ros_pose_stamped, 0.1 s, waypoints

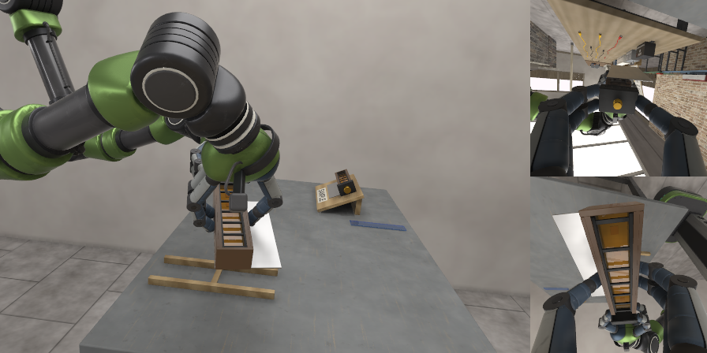R 697 -251 210, -14 48 -87, -96 -26 1, 38, tips 0 -26 145, 12 29 146, -12 29 146. L 666 -139 236, 24 -93 -26, 97 25 -1, 44, tips 0 30 145, 12 -31 146, -12 -32 147. Base. Camera 779 -742 408, -8 96 -27, 99 10 7
right_pose: {position: {x: 0.6965, y: -0.2509, z: 0.2100}, orientation: {x: -0.767, y: 0.588, z: 0.207, w: 0.151}}
right_gripper: {position: 0.0376}
right_thumb: {thumb_x: 0.0000, thumb_y: -0.0260, thumb_z: 0.1448}
right_index: {index_x: 0.0115, index_y: 0.0287, index_z: 0.1460}
right_middle: {middle_x: -0.0115, middle_y: 0.0287, middle_z: 0.1463}
left_pose: {position: {x: 0.6664, y: -0.1390, z: 0.2362}, orientation: {x: 0.483, y: 0.631, z: -0.374, w: 0.478}}
left_gripper: {position: 0.0444}
left_thumb: {thumb_x: 0.0000, thumb_y: 0.0301, thumb_z: 0.1446}
left_index: {index_x: 0.0115, index_y: -0.0314, index_z: 0.1464}
left_middle: {middle_x: -0.0115, middle_y: -0.0315, middle_z: 0.1466}
base: {forward: 0.0000, left: 0.0000, turn_left: 0.000}

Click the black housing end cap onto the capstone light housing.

right_pose: {position: {x: 0.6972, y: -0.2509, z: 0.2121}, orientation: {x: -0.767, y: 0.588, z: 0.207, w: 0.151}}
right_gripper: {position: 0.0228}
right_thumb: {thumb_x: 0.0000, thumb_y: 0.0021, thumb_z: 0.1337}
right_index: {index_x: 0.0115, index_y: 0.0039, index_z: 0.1381}
right_middle: {middle_x: -0.0115, middle_y: 0.0048, middle_z: 0.1392}
left_pose: {position: {x: 0.6675, y: -0.1471, z: 0.2366}, orientation: {x: 0.482, y: 0.632, z: -0.373, w: 0.479}}
left_gripper: {position: 0.0297}
left_thumb: {thumb_x: 0.0000, thumb_y: 0.0003, thumb_z: 0.1332}
left_index: {index_x: 0.0115, index_y: -0.0054, index_z: 0.1385}
left_middle: {middle_x: -0.0115, middle_y: -0.0061, middle_z: 0.1392}
base: {forward: 0.0006, left: 0.0005, turn_left: 0.000}
